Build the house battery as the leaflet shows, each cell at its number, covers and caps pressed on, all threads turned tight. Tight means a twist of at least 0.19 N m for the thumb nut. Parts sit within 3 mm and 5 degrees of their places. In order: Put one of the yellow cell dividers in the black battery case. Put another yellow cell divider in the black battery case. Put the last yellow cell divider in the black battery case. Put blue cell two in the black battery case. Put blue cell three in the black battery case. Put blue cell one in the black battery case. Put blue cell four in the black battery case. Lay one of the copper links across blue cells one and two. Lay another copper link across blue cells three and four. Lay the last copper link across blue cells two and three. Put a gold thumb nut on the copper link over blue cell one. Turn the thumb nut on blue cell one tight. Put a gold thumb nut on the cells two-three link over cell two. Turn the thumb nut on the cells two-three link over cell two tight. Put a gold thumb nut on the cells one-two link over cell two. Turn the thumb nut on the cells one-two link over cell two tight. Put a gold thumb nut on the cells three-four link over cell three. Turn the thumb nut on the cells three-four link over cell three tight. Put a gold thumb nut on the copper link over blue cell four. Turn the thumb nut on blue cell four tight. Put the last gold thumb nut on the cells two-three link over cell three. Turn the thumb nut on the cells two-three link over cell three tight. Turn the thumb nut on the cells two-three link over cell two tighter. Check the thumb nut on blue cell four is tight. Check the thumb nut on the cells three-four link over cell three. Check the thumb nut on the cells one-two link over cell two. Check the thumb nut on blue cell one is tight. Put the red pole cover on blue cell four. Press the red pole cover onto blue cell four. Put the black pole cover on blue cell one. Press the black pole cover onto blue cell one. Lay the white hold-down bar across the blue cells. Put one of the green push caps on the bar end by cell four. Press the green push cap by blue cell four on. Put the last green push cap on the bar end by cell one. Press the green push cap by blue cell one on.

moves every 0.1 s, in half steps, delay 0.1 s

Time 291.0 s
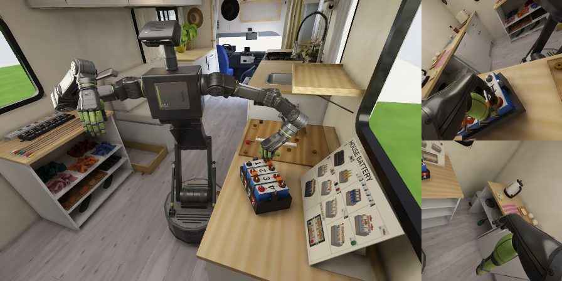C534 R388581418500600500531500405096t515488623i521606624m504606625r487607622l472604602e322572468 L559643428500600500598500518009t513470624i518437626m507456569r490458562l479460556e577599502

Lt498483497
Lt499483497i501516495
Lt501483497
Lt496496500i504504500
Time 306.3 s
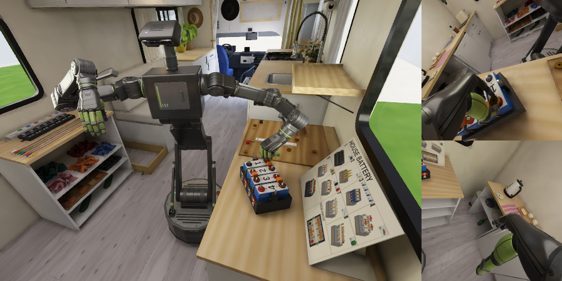C534 R388581418500600500531500405096t515488623i521606624m504606625r487607622l472604602e322572468 L559644428500600500598500517009t515471624i515437626m507456569r490458562l479460556e577599502

Lt497485496i505515495
Lt497484496
Lt498483497i503516496
Lt499483497
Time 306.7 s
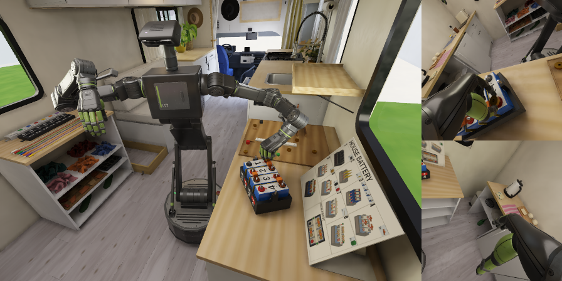C534 R388581418500600500531500405096t515488623i521606624m504606625r487607622l472604602e322572468 L560644428500600500598500518008t509469624i522438626m507456569r490458562l479460556e577599502

Lt500483497i501516495
Lt502483497i499516495
Lt496498499i504502499
Lt495501500i504499500
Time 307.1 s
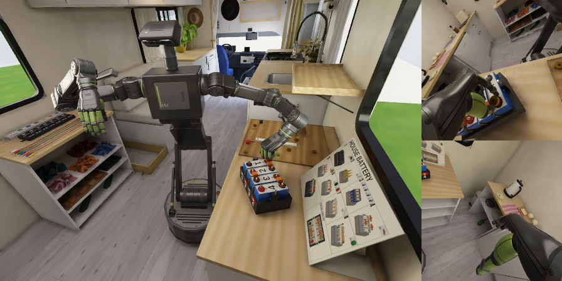C534 R388581418500600500531500405096t515488623i521606624m504606625r487607622l472604602e322572468 L560644428500600500598500518002t503465624i528441626m507456569r490458562l479460556e577599502

Lt497503500i502497500
Lt502505500i497495500
Lt510507500i490493500
Lt515507500i486494500
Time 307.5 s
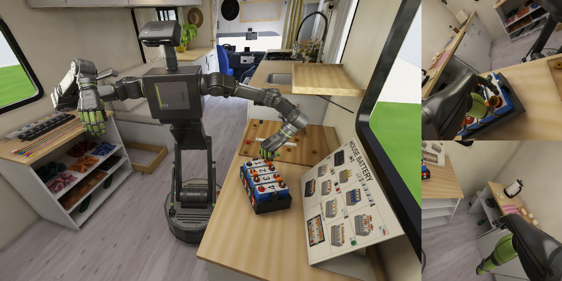C534 R388581418500600500531500405096t515488623i521606624m504606625r487607622l472604602e322572468 L560644428500600500598500518010t504471624i526436626m507456569r490458562l479460556e577599502

Lt513503500i488497500
Lt507497499i494504499
Lt503489498i500511498
Lt501485497i502516497
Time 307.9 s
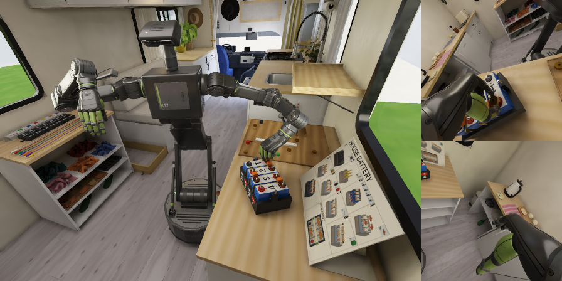C534 R388581418500600500531500405096t515488623i521606624m504606625r487607622l472604602e322572468 L560644428500600500598500518012t516472624i515436625m507456569r490458562l479460556e577599502

Lt498486497i502515497
Li502514496
Lt497486496i503515495
Lt497485496i504515495
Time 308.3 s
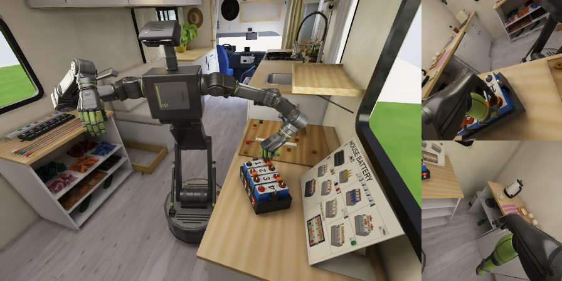C534 R388581418500600500531500405096t515488623i521606624m504606625r487607622l472604602e322572468 L559644428500600500598500518010t514471624i516437626m507456569r490458562l479460556e577599502

Lt497484496i505515495
Lt498483496i505515495
Lt499482497i503516495
Li501516495
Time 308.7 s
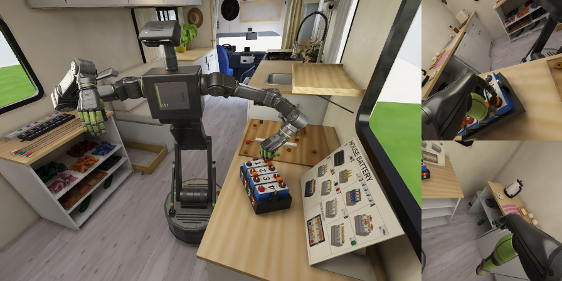C534 R388581418500600500531500405096t515488623i521606624m504606625r487607622l472604602e322572468 L560644429500600500598500518005t506468624i524439626m507456569r490458562l479460556e577599502

Lt503484498
Lt497498500i502502500
Lt496501500i504499500
Lt496502500i504498500
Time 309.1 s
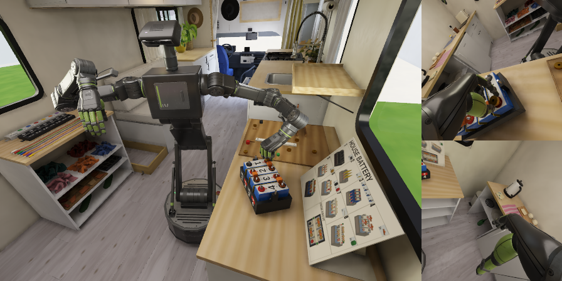C534 R388581418500600500531500405096t515488623i521606624m504606625r487607622l472604602e322572468 L560644429500600500598500518002t502466624i529441626m507456569r490458562l479460556e577599502

Lt500504500i500496500
Lt506507500i493493500
Lt513507500i487493500
Lt515506500i487495500
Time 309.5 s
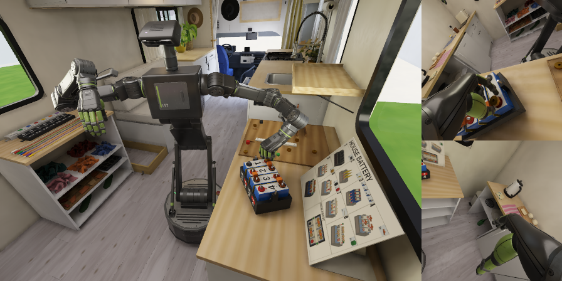C534 R388581418500600500531500405096t515488623i521606624m504606625r487607622l472604602e322572468 L559644428500600500598500518012t507472624i523435626m507456569r490458562l479460556e577599502

Lt510500499i492501499
Lt505492498i498509498
Lt501486497i501515497
Lt498486497i502515497
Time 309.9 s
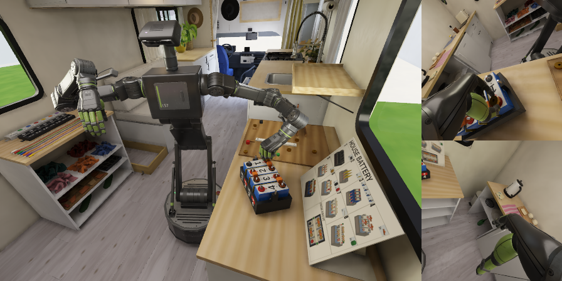C534 R388581418500600500531500405096t515488623i521606624m504606625r487607622l472604602e322572468 L559644428500600500598500518010t517471624i516437625m507456569r490458562l479460556e577599502

Lt497487497
hold
Lt497486496i503514495
Lt497485496i504514495
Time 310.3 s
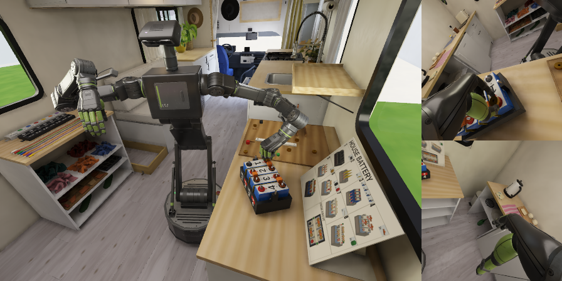C534 R388581418500600500531500405096t515488623i521606624m504606625r487607622l472604602e322572468 L559644429500600500598500518009t514470624i516438626m507456569r490458562l479460556e577599502

Lt497484496i505515495
Lt498483497
Lt499483497i502515496
Lt501483498i500515496
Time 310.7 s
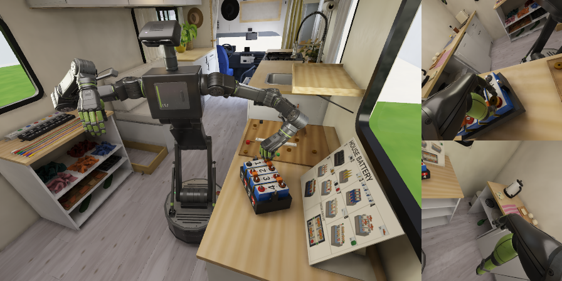C534 R388581418500600500531500405096t515488623i521606624m504606625r487607622l472604602e322572468 L560644429500600500598500518005t506467624i524440626m507456569r490458562l479460556e577599502

Lt496497500i503503500
Lt496499500i503500500
Lt495502500i504498500
Lt498503500i502497500
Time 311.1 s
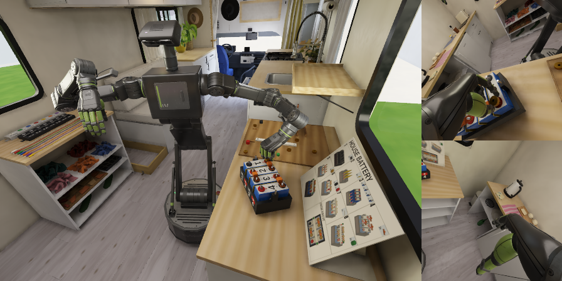C534 R388581418500600500531500405096t515488623i521606624m504606625r487607622l472604602e322572468 L559644429500600500598500518003t501467625i529441626m507456569r490458562l479460556e577599502

Lt503506500i496494500
Lt511507499i489492499
Lt515506499i485494499
Lt513502499i490498500
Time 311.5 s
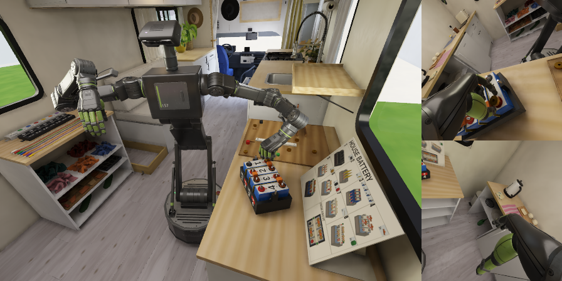C534 R388581418500600500531500405096t515488623i521606624m504606625r487607622l472604602e322572468 L559644428500600500598500518014t510473624i520433625m507456569r490458562l479460556e577599502

Lt507495499i496506500
Lt502488498i500513498
Lt501485497i502516497
Lt497487497i502514496
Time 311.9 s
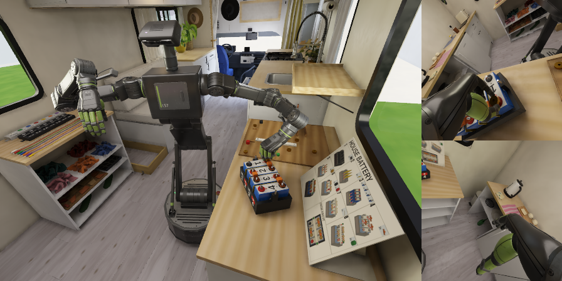C534 R388581418500600500531500405096t515488623i521606624m504606625r487607622l472604602e322572468 L560644428500600500598500518009t516470624i515437626m507456569r490458562l479460556e577599502

Lt497487497
Li503514495
Lt497486496i504514495
Lt497484496i505514495
Lt496483497i504515496
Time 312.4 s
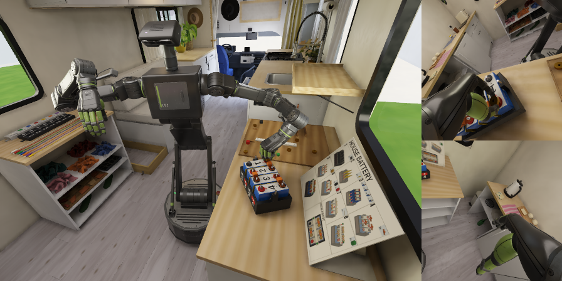C534 R388581418500600500531500405096t515488623i521606624m504606625r487607622l472604602e322572468 L559644429500600500598500518009t513470624i518438626m507456569r490458562l479460556e577599502

Lt498483497i503515496
Lt500483497i501516496
Lt502483497
Lt496498500i503502500
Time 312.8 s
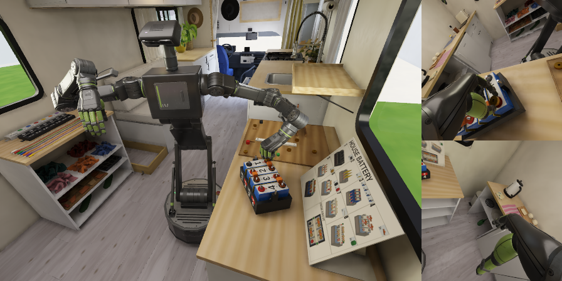C534 R388581418500600500531500405096t515488623i521606624m504606625r487607622l472604602e322572468 L560644429500600500598500518003t504467624i527441626m507456569r490458562l479460556e577599502

Lt495501500i504499500
Lt496502499i503497499
Lt501505499i499495499
Lt508507500i492492500
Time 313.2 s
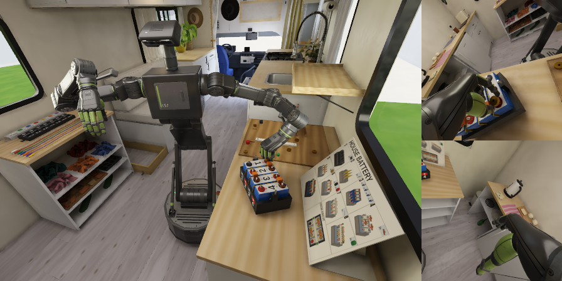C534 R388581418500600500531500405096t515488623i521606624m504606625r487607622l472604602e322572468 L560644429500600500598500518004t500467624i530440625m507456569r490458562l479460556e577599502

Lt514507500i486493500
Lt514505500i487496500
Lt509498499i493503499
Lt504490498i499510498
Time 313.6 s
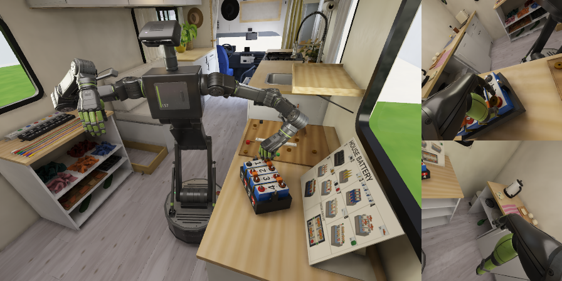C534 R388581418500600500531500405096t515488623i521606624m504606625r487607622l472604602e322572468 L559644428500600500598500518015t515475624i516433625m507456569r490458562l479460556e577599502

Lt501485497i502515497
Lt498486497i502514497
Lt497487497i502514497
Lt497487497i502514496
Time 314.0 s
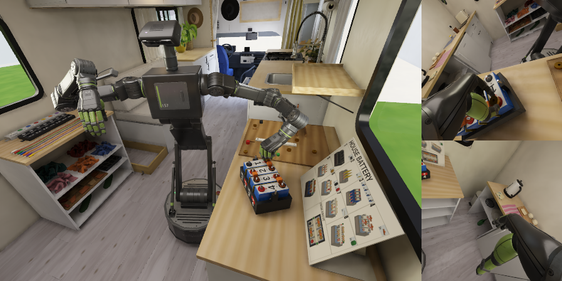C534 R388581418500600500531500405096t515488623i521606624m504606625r487607622l472604602e322572468 L559644428500600500598500517009t515471624i516437626m507456569r490458562l479460556e577599502

Lt497486496i503514495
Lt497485496i505515495
Lt497484496
Lt497483497i503515496
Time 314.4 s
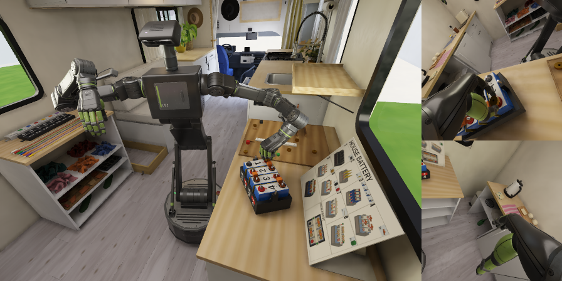C534 R388581418500600500531500405096t515488623i521606624m504606625r487607622l472604602e322572468 L559644428500600500598500518009t511470624i520438626m507456569r490458562l479460556e577599502

Lt499482497i501516495
hold
Lt496496500i503503500
Lt496499500i504500500
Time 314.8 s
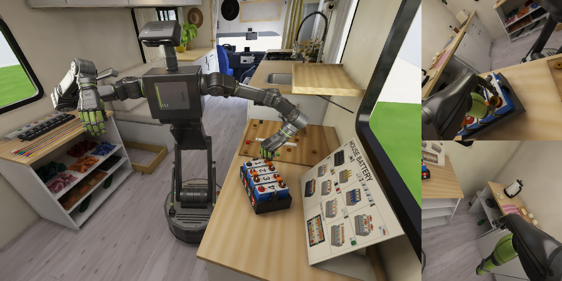C534 R388581418500600500531500405096t515488623i521606624m504606625r487607622l472604602e322572468 L560644429500600500598500518003t503466624i527441626m507456569r490458562l479460556e577599502

Lt495501500i504499500
Lt499503500i501497500
Lt505506500i494493500
Lt513507500i488493500
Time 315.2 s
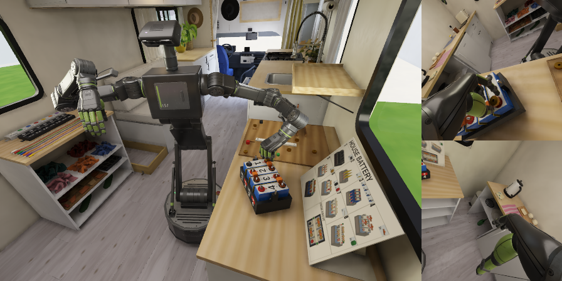C534 R388581418500600500531500405096t515488623i521606624m504606625r487607622l472604602e322572468 L560644428500600500598500518006t500468624i530439626m507456569r490458562l479460556e577599502

Lt515506500i486494500
Lt511501499i491500500
Lt505494498i496507499
Lt502487497i501514497
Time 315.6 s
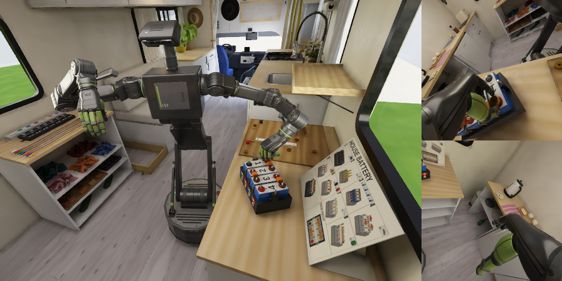C534 R388581418500600500531500405096t515488623i521606624m504606625r487607622l472604602e322572468 L559644428500600500598500518012t516473624i515435626m507456569r490458562l479460556e577599502

Lt501485496i502515496
Lt498486497
Lt497487497i502514496
Lt497486497i504514496
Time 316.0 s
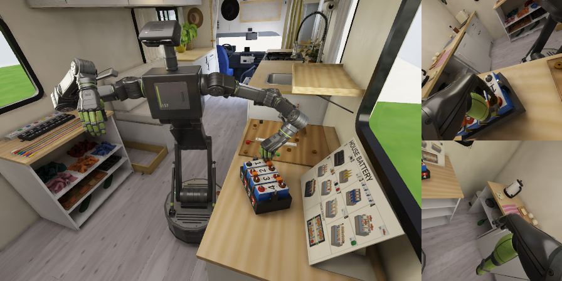C534 R388581418500600500531500405096t515488623i521606624m504606625r487607622l472604602e322572468 L560644428500600500598500517009t515471624i515437626m507456569r490458562l479460556e577599502

Lt497485496i505515495
Lt497484496
Lt498483496i503516495
Lt499483497
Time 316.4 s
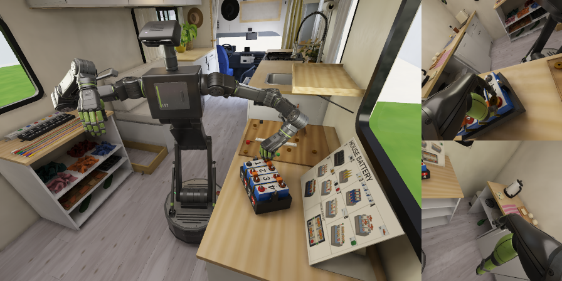C534 R388581418500600500531500405096t515488623i521606624m504606625r487607622l472604602e322572468 L560644428500600500598500518008t510470624i521438626m507456569r490458562l479460556e577599502

Lt500483497i501516495
Lt502483497i499516495
Lt495498500i503502500
Lt495501500i504499500
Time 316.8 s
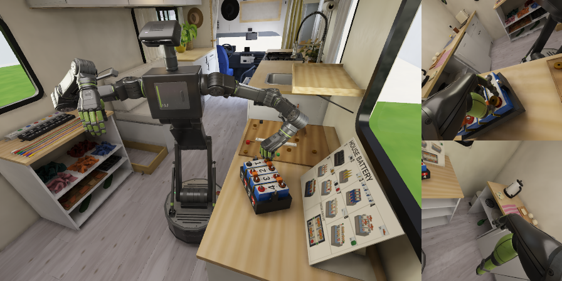C534 R388581418500600500531500405096t515488623i521606624m504606625r487607622l472604602e322572468 L560644429500600500598500518002t503465624i528442625m507456569r490458562l479460556e577599502

Lt497503500i502497500
Lt502505500i497494500
Lt509507500i490492500
Lt515507500i486493500
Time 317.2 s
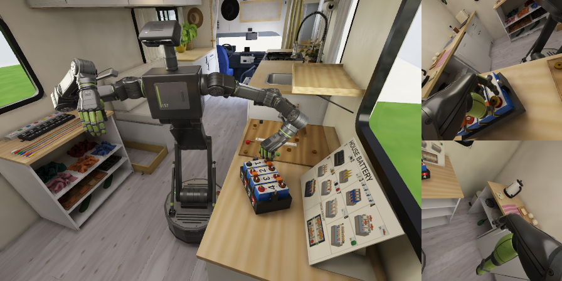C534 R388581418500600500531500405096t515488623i521606624m504606625r487607622l472604602e322572468 L559644428500600500598500518008t502470624i528437626m507456569r490458562l479460556e577599502

Lt514503499i489498500
Lt508497498i494504499
Lt503489498i499512498
Lt501485497i502516497
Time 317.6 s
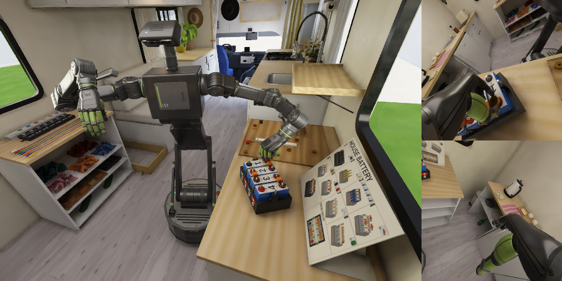C534 R388581418500600500531500405096t515488623i521606624m504606625r487607622l472604602e322572468 L560644428500600500598500518011t517472623i515436625m507456569r490458562l479460556e577599502

Lt497487498i502514497
Lt497487497
Lt496486496i503514495
Li504514495
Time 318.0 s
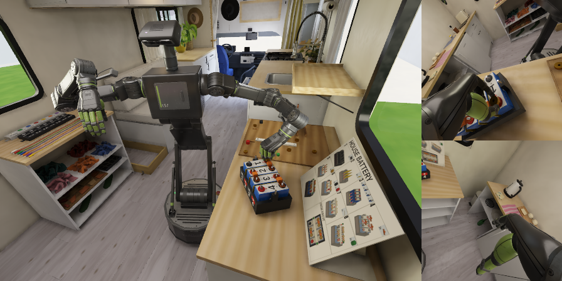C534 R388581418500600500531500405096t515488623i521606624m504606625r487607622l472604602e322572468 L559644429500600500598500518009t514471624i515437626m507456569r490458562l479460556e577599502

L500500500t497485496i505515495
Lt498484497i504515496
Lt499483497i503515496
Li501515495
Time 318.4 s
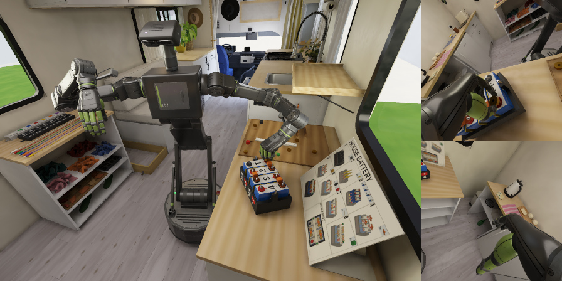C534 R388581418500600500531500405096t515488623i521606624m504606625r487607622l472604602e322572468 L560644429500600500598500518005t507468624i524440626m507456569r490458562l479460556e577599502

Lt502484497i499515495
Lt497498500i503502500
Lt495501500i504499500
Lt495502500i504498500
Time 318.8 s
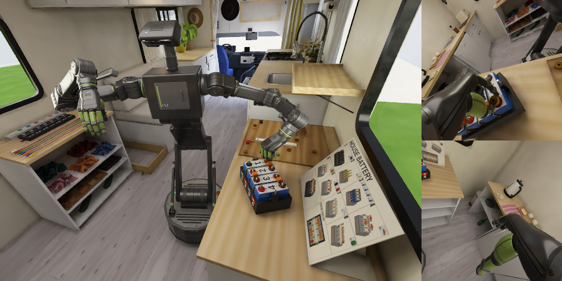C534 R388581418500600500531500405096t515488623i521606624m504606625r487607622l472604602e322572468 L560644429500600500598500518002t502466624i529441626m507456569r490458562l479460556e577599502

Lt500504500i500496500
L498498501t506507500i493493500
Lt514507500i487493500
Lt515506500i487495500
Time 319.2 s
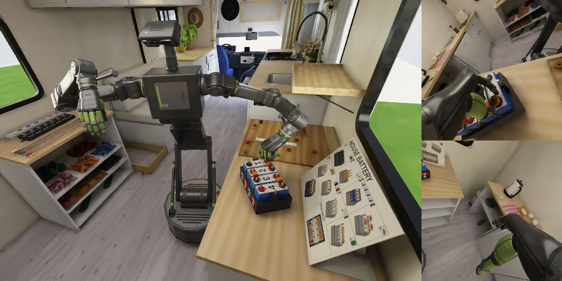C534 R388581418500600500531500405096t515488623i521606624m504606625r487607622l472604602e322572468 L560644428500600500598500518012t507472624i523434626m507456569r490458562l479460556e577599502

Lt510500499i492501499
Lt504492498i497509498
Lt501485497i501515497
Lt498486497i502515497
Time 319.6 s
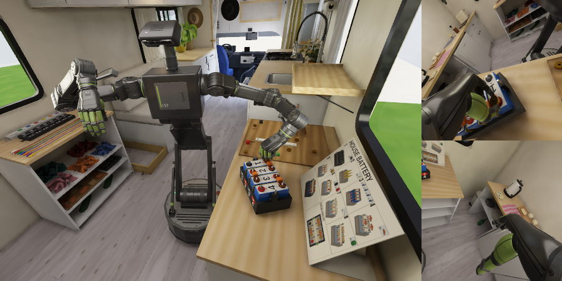C534 R388581418500600500531500405096t515488623i521606624m504606625r487607622l472604602e322572468 L560644428500600500598500518009t516471623i515437625m507456569r490458562l479460556e577599502

Lt497487497
Li503514496
Lt497486497i504514496
Lt497485496i504514495
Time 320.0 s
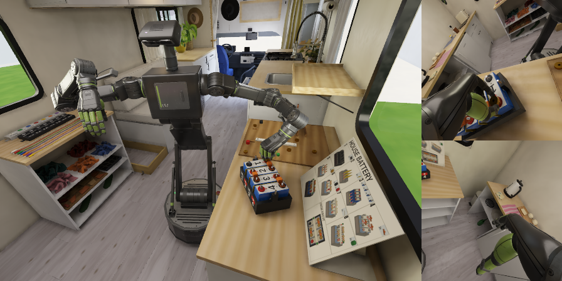C534 R388581418500600500531500405096t515488623i521606624m504606625r487607622l472604602e322572468 L559644428500600500598500518009t513470624i517438626m507456569r490458562l479460556e577599502

Lt497484496i504515495
Li503515495
Lt500483497i502515495
Lt501483498i500515496
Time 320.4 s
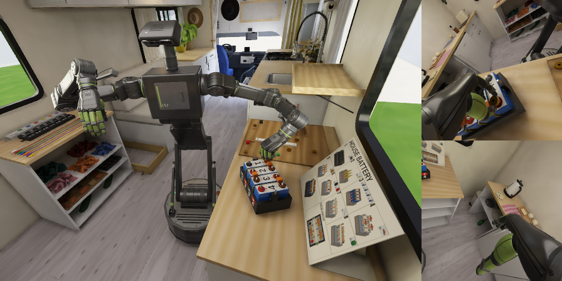C534 R388581418500600500531500405096t515488623i521606624m504606625r487607622l472604602e322572468 L560644428500600500598500518005t506468624i525440626m507456569r490458562l479460556e577599502

Lt496497500i503503500
Lt495499500i503500500
Lt495502500i504498500
Lt498503500i502497500
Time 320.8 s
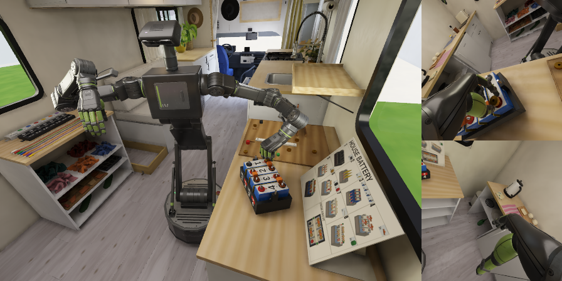C534 R388581418500600500531500405096t515488623i521606624m504606625r487607622l472604602e322572468 L560644428500600500598500518003t501467624i529441626m507456569r490458562l479460556e577599502

Lt504506500i496494500
Lt511507500i489493500
Lt515506500i485494500
Lt512502499i489499499
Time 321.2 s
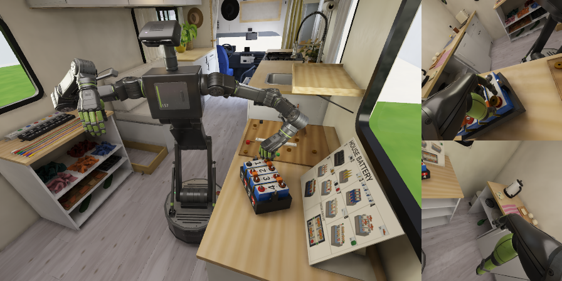C534 R388581418500600500531500405096t515488623i521606624m504606625r487607622l472604602e322572468 L560644428500600500598500518014t510474625i520433626m507456569r490458562l479460556e577599502

Lt506495499i495506499
Lt502488497i500513497
Lt501485497i502515497
Lt498487497
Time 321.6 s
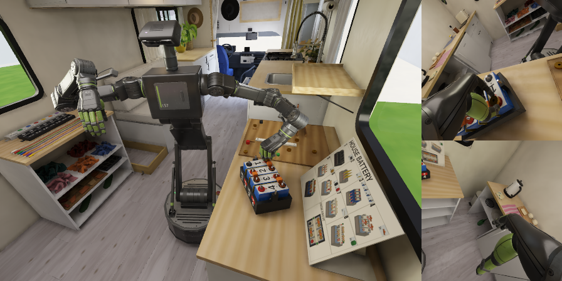C534 R388581418500600500531500405096t515488623i521606624m504606625r487607622l472604602e322572468 L560644428500600500598500517009t516470624i515437626m507456569r490458562l479460556e577599502

Lt497487497i502514496
Li504514496
Lt497486496
Lt497485496i505515495
Lt497484496i504515495
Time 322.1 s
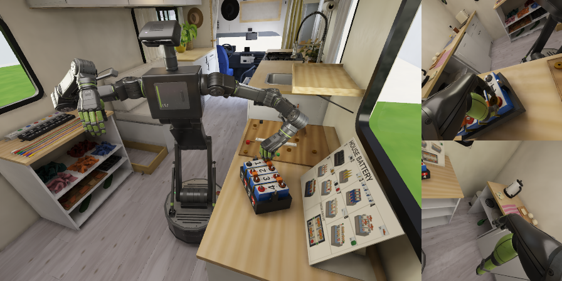C534 R388581418500600500531500405096t515488623i521606624m504606625r487607622l472604602e322572468 L560644428500600500598500518008t512470624i519437626m507456569r490458562l479460556e577599502

Lt498483497i503516495
Lt500483497i501516495
Lt502483497
Lt496498500i502502500
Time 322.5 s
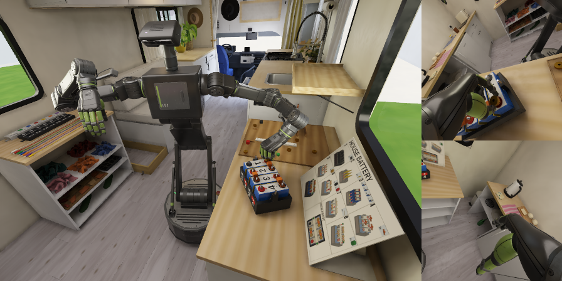C534 R388581418500600500531500405096t515488623i521606624m504606625r487607622l472604602e322572468 L560644428500600500598500518003t504466624i527442625m507456569r490458562l479460556e577599502

Lt495501500i504499500
Lt496502500i503498500
Lt501505500i499495500
Lt508507500i491493500
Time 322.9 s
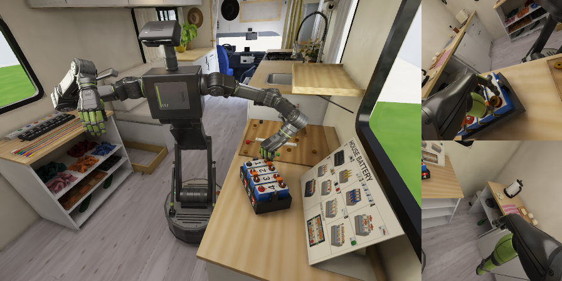C534 R388581418500600500531500405096t515488623i521606624m504606625r487607622l472604602e322572468 L560644428500600500598500518005t500468624i531440626m507456569r490458562l479460556e577599502

Lt514507500i486493500
Lt514505500i487496500
Lt509498499i493502499
Lt504490498i499510498
